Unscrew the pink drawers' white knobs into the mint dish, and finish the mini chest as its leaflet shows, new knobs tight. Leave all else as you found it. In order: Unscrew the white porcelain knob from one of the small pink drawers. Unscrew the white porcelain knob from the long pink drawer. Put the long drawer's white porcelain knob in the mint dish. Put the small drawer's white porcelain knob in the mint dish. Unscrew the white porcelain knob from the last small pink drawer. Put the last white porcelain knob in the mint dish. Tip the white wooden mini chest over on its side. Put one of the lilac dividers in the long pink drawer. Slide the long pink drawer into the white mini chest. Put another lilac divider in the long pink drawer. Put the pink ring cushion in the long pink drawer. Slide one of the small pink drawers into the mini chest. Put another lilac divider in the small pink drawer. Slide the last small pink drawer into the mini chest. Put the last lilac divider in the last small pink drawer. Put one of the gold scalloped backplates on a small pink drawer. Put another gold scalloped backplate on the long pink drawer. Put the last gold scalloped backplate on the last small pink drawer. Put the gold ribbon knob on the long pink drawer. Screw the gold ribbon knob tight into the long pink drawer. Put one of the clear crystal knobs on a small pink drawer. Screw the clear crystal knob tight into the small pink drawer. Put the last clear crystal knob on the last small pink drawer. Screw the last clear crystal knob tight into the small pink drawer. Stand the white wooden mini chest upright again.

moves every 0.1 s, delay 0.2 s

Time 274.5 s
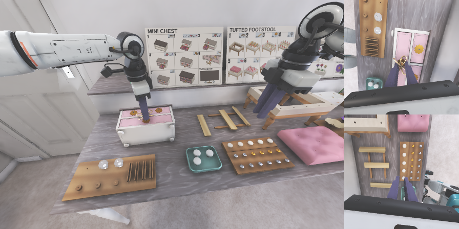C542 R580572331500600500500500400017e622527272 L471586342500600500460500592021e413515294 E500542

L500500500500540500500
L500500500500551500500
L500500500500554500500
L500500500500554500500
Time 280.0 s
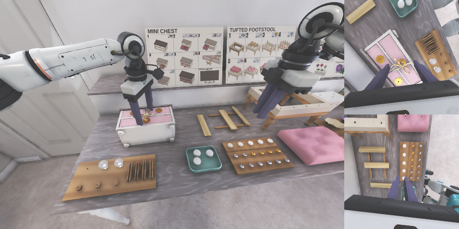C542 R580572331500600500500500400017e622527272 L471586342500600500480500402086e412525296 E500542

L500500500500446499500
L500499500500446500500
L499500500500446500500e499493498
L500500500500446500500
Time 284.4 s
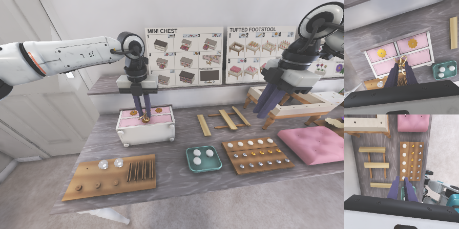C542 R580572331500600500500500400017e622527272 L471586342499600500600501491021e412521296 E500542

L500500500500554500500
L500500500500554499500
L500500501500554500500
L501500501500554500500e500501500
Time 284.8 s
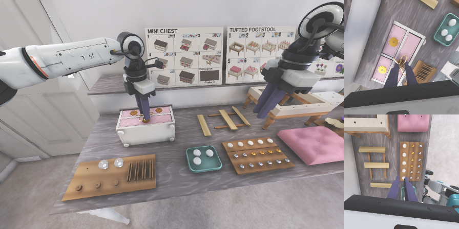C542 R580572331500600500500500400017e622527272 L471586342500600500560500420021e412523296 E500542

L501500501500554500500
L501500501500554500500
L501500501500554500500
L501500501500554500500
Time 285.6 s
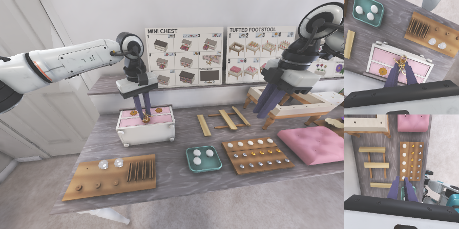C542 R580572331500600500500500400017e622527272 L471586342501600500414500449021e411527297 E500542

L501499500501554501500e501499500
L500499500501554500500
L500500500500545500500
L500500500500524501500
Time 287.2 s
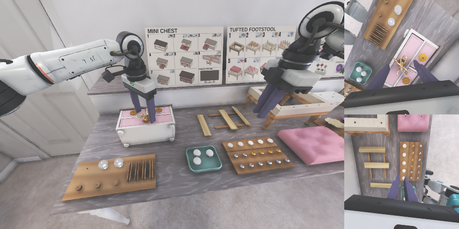C542 R580572331500600500500500400017e622527272 L471585343500600500425500566086e412528297 E500542

L500500500500483500500
L500500500500461500500
L500500500500449500500
L500500500500447500500
L500500500500446500500e500494499
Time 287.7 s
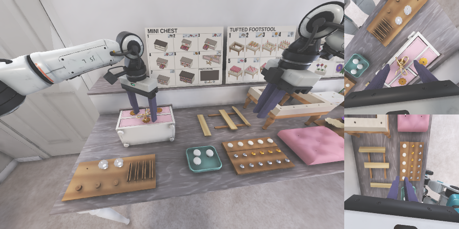C542 R580572331500600500500500400017e622527272 L471585342500600500409500541086e412528297 E500542

L500500500500446500500
L500499500500446500500
L500500500499446499500
L500500500500446499500
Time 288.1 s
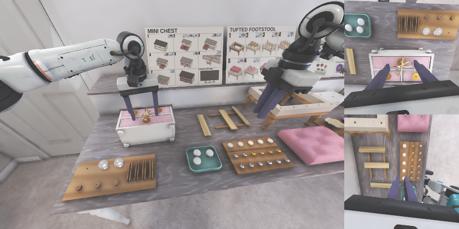C542 R580572331500600500500500400017e622527272 L471585342500600501408500460086e412526296 E500542

L499500500500446500500
L500500500500446500500
L501500500500446500500
L500500500500447500500e500494499
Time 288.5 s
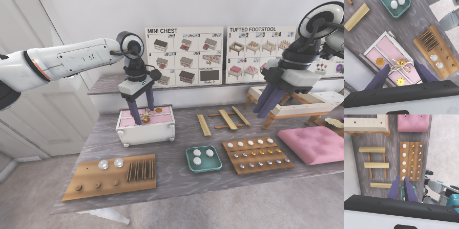C542 R580572331500600500500500400017e622527272 L471585342500600500468500405086e412525296 E500542

L500500500500447500500
L500500500500446500500
L500500500500446500500
L500500500500446500500
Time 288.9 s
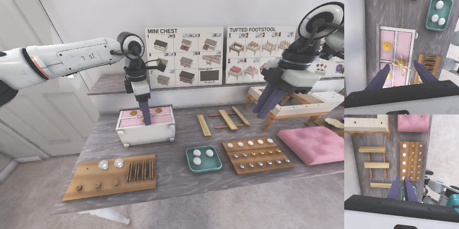C542 R580572331500600500500500400017e622527272 L471586342500600500549500413086e412523296 E500542

L500500500500446500500
L500500500500446500500e500493498
L500500500500446500500
L500499500500446500500
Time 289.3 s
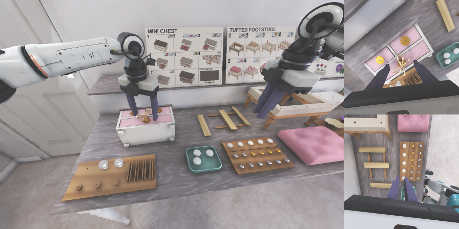C542 R580572331500600500500500400017e622527272 L471586342500600500597500478086e412522296 E500542

L500500500500447500500
L500500500500447500500
L500500500500446500500
L500500500500446500500
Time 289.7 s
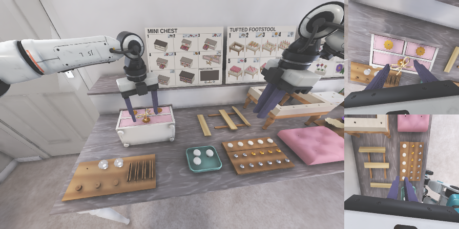C542 R580572331500600500500500400017e622527272 L471585342500600500582500557086e412519295 E500542

L500500500500446500500
L500500500500446500500e502491498
L500500500500447500500
L500500500500463500500
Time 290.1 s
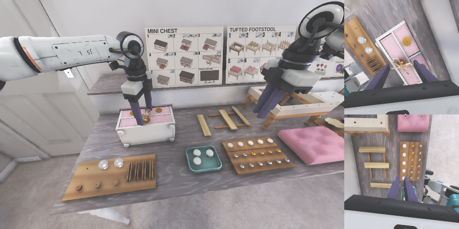C542 R580572331500600500500500400017e622527272 L471585342500600500513500599086e412517295 E500542

L500500500499485500500
hold
L500500500500500500460
L500500500500501500460
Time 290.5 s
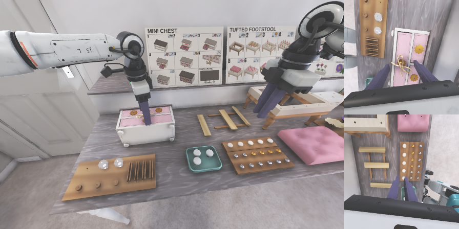C542 R580572331500600500500500400017e622527272 L471585342500600500459500591086e413515294 E500542

L500500500500501500460
L500500500500500500460
L500500500500500500460
L500500500500500500462
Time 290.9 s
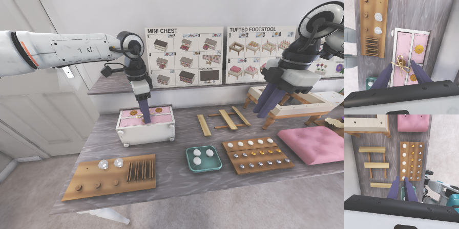C542 R580572331500600500500500400017e622527272 L471585342500600500460500591056e413515294 E500542

hold
hold
hold
L500500500501517500500
L500500500501539500500
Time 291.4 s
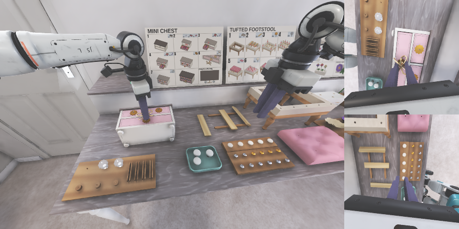C542 R580572331500600500500500400017e622527272 L471585342500600500459500591021e413515294 E500542

L500500500500551500500
L500500500500553500500
L500500500500554500500
L500500500500554499500
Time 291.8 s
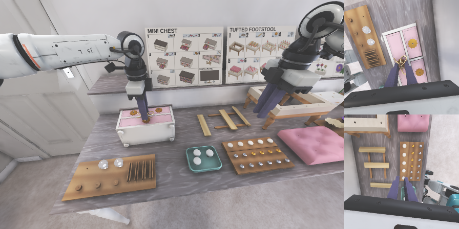C542 R580572331500600500500500400017e622527272 L471585342500600500508500600021e413517295 E500542

L500500500500554499500
L500500500500554499500
L500500500500554499500e497501499
L500500500500554499500
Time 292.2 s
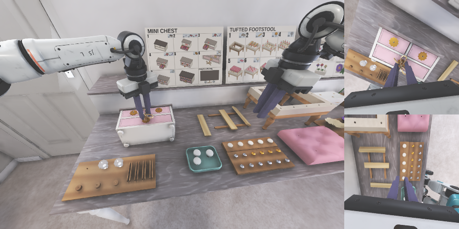C542 R580572331500600500500500400017e622527272 L471585342499600500579501561021e413520295 E500542

L500500500500554499500
L500500500500554499500
L500500500500554499500
L500500500500553499500
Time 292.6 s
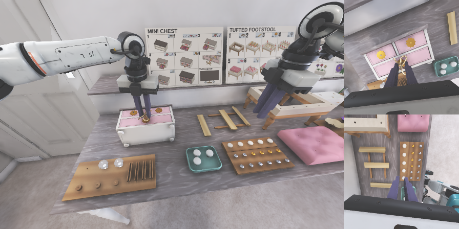C542 R580572331500600500500500400017e622527272 L471586342499600500598501482021e412521296 E500542

L500500500499553500500
L500500500499554500500
L500500500500554499500
L500500500500554499500
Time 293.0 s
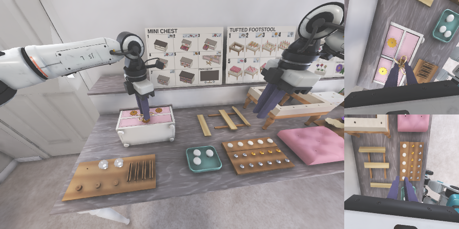C542 R580572331500600500500500400017e622527272 L471586342500600500553500415021e412524296 E500542

L500500501500554500500
L501500501500554500500e501499500
L500500500500554500500
L500500500500554501500
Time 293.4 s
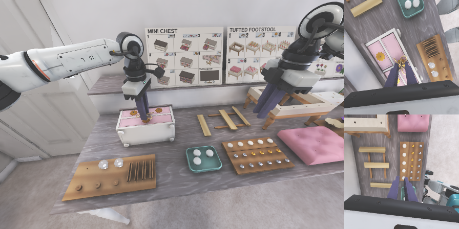C542 R580572331500600500500500400017e622527272 L471586342500600500473500404021e411526296 E500542

L500500500500554501500
L500500500500554501500
L500500500500554501500
L500500500500554501500
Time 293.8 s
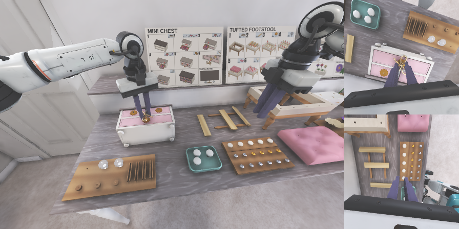C542 R580572331500600500500500400017e622527272 L471585342501600500410501456021e411526296 E500542

L500500500500554501500
L500500500501553500500
L500500500501537500500
L500500500500515501500
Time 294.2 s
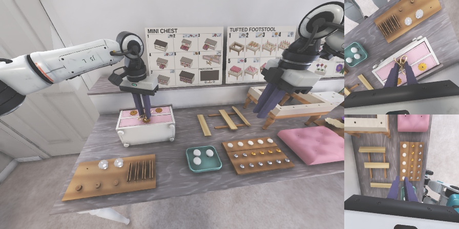C542 R580572331500600500500500400017e622527272 L471585342500600500407501537021e412528297 E500542

hold
hold
L499500500500500500540
L499500500500500500540
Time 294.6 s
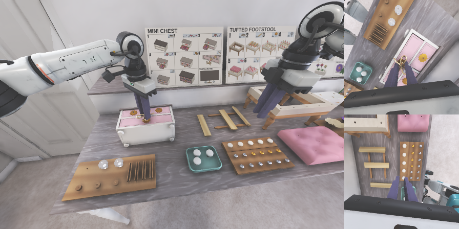C542 R580572331500600500500500400017e622527272 L471586342500600500424500565021e412529297 E500542

L500499500500500501540
L500499500500500501540
L500500500500500500540
L500500500500500500540
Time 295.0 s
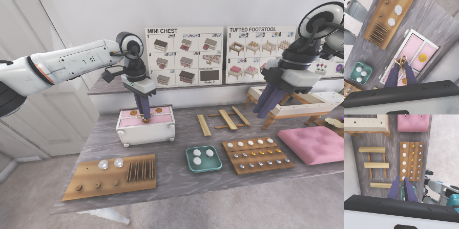C542 R580572331500600500500500400017e622527272 L471586342501600500424500565021e412529297 E500542

L500500500500500500526
hold
hold
hold
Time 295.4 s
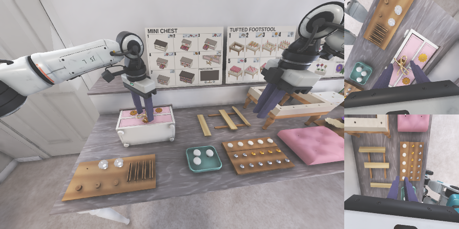C542 R580572331500600500500500400017e622527272 L471585342500600500424500566061e412528297 E500542

L500500500500499500500
L500500500500485500500
L500500500500464500500
L500500500500452500500e501494500
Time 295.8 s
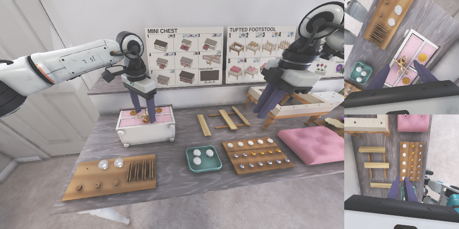C542 R580572331500600500500500400017e622527272 L471585342500600500424500565086e412528297 E500542

L500500500500450500500
L500500500500450500500
L500500500500450500500
L500500500500450500500
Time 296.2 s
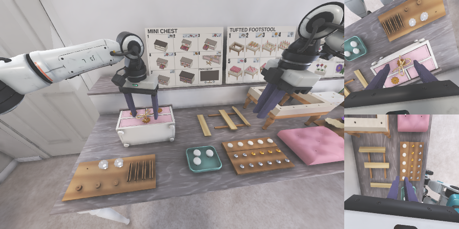C542 R580572331500600500500500400017e622527272 L471586342500600500400500505086e412527297 E500542

L500500500500450499500
L500500500500450499500
L500500500500450500500
L501500500499450500500e501494499
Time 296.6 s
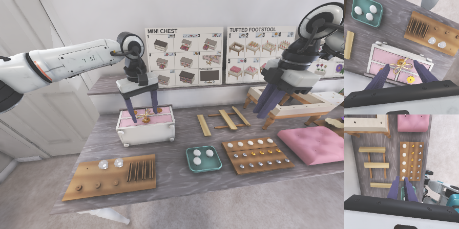C542 R580572331500600500500500400017e622527272 L471586342500600501425500434086e411526296 E500542

L500500500500450500500
L500500500500450500500
L500500500500450499500
L500500500500465500500
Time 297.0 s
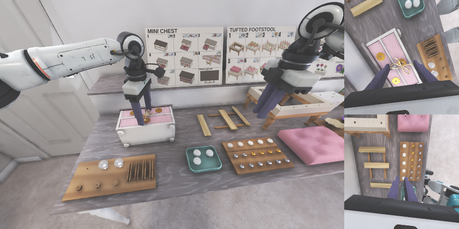C542 R580572331500600500500500400017e622527272 L471586342500600500493500400086e412524296 E500542

L499500500500486500500
L500500500
L500500500500500500460
L500500500500501500460
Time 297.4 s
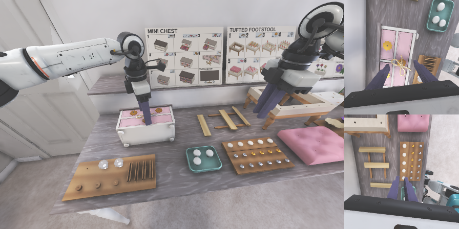C542 R580572331500600500500500400017e622527272 L471586342500600500543500410086e412524296 E500542

L500500500500501500460
L500500500500500500500
L500500500500500500460
L500500500500500500460
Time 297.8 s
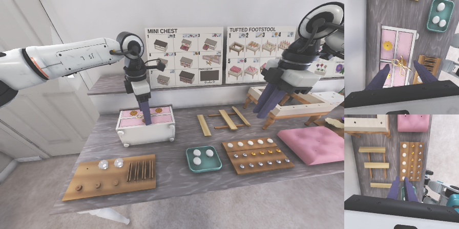C542 R580572331500600500500500400017e622527272 L471586342500600500542500409084e412524296 E500542

L500500500500500500460
L500500500500500500476
hold
L500500500500507500500
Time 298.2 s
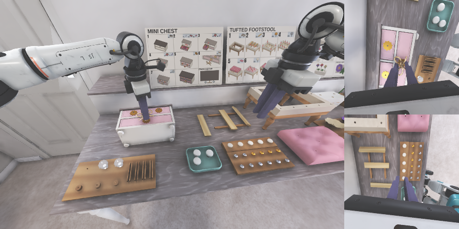C542 R580572331500600500500500400017e622527272 L471586342500600500542500409022e412524296 E500542

L500500500500518500500
L500500500500520500500
L500500500501516500500
L500500500501511500500
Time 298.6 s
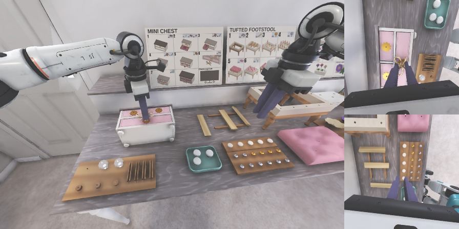C542 R580572331500600500500500400017e622527272 L471586342500600500531500405021e412524296 E500542

L500500500500508500500
L500500500500505500500
hold
hold
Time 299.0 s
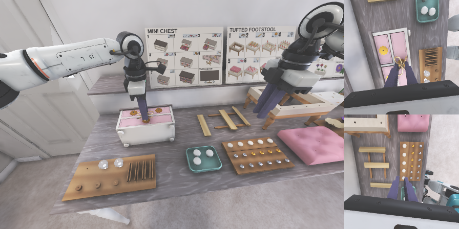C542 R580572331500600500500500400017e622527272 L471586342500600500514500401021e412525296 E500542

hold
L500500500500503500512
hold
hold
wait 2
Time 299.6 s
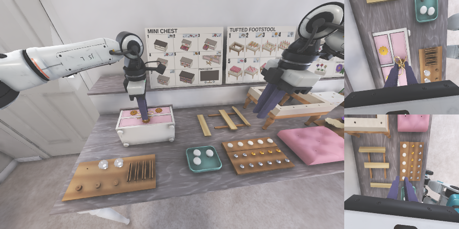C542 R580572331500600500500500400017e622527272 L471586342501600500513500401021e411525296 E500542

hold
hold
hold
L500486499
L497474496500498500500
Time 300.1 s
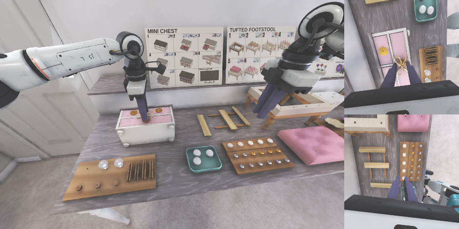C542 R580572331500600500500500400017e622527272 L471586342500600500511500401033e412525296 E500542

L483483484500490501500
L469500471500482500517
L463510464500479500500
L463513463499478500500e457503472
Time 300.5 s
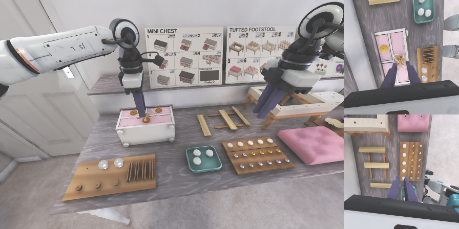C542 R580572331500600500500500400017e621527272 L468579339500600500517500402033e408521294 E500542

L463514463499477500500
L462514463499477500500
L462515463499478500500
L463516463499478500500
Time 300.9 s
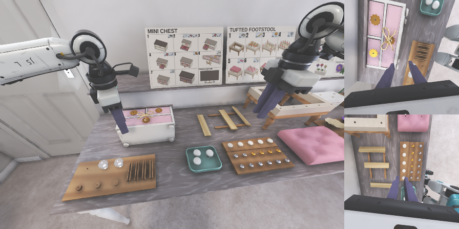C542 R580572331500600500500500400017e622527272 L451584323500600501549501413050e389523281 E500542

L467521467499478501500
L472528472499478501500
L483531483499482500500
L493529493499486500500
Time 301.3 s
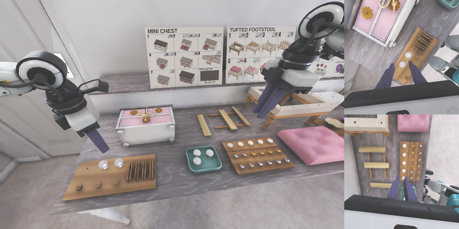C542 R580572331500600500500500400017e622527272 L436591307500600501575501434050e374529264 E500542

L499517499499492500500
L500505500
hold
hold
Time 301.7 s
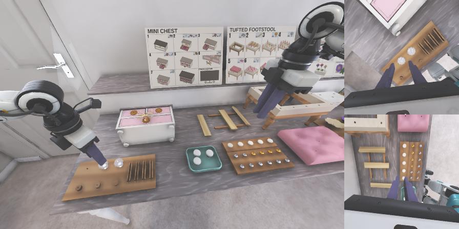C542 R580572331500600500500500400017e622527272 L431603303500600500588500452050e370533259 E500542

hold
hold
L500500500
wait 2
L500511500
L499521500
L499524500
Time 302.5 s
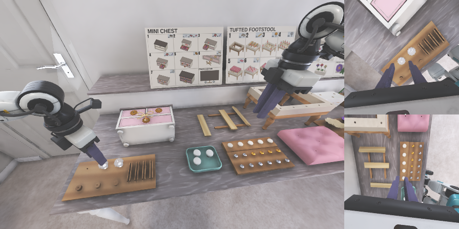C542 R580572331500600500500500400017e622527272 L431603303500600500588500452050e370533259 E500542

L500523501e501503502
L500520501
L500516501
L500510499
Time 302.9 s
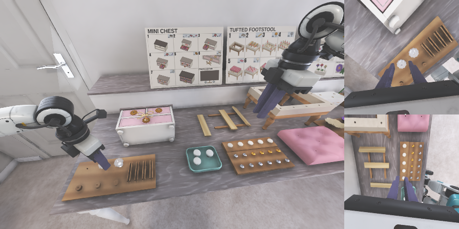C542 R580572331500600500500500400017e622527272 L431614303500600500588500452050e370536259 E500542

hold
L500500500
hold
L500500500500500500460
L500500500500500500460
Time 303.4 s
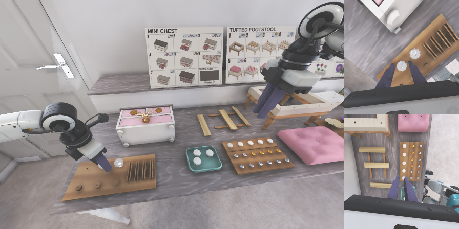C542 R580572331500600500500500400017e622527272 L431617303500600500588500452050e370537260 E500542

L500500500500500500460
hold
L500500500500500500460
L500500500500500500490
L500500500500500500490
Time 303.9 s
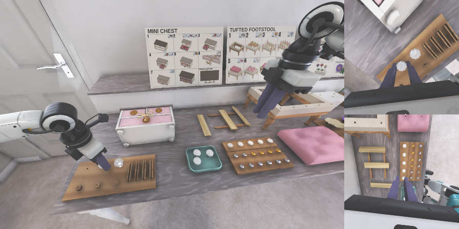C542 R580572331500600500500500400017e622527272 L431617303500600500588500452035e371537260 E500542

L500500500500500500490
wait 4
L500485500
L500469500500497500500
L500457500500485500500
L501451501500472500500
L503450506499462501500
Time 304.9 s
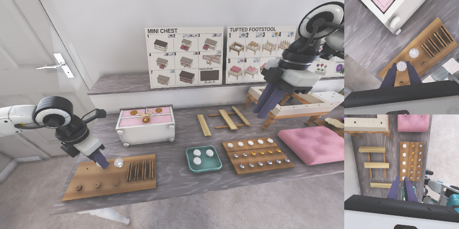C542 R580572331500600500500500400017e622527272 L431610303500600500589500454035e370535259 E500542

L507453514499456500500e511480516
L513465528500454500500e517480525
L518477540500454500500e524482533
L520487546500454500500e529486536
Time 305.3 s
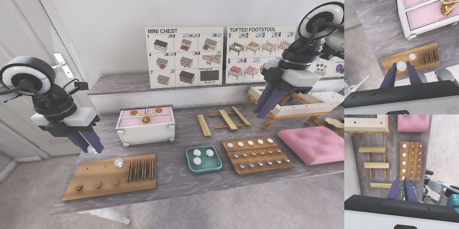C542 R580572331500600500500500400017e622527272 L432589306500600500600500507035e372528261 E500542

L521493549501454500500e531489534
L522495550501454500500e535489533
L522495550501454501500
L521495549502455501500
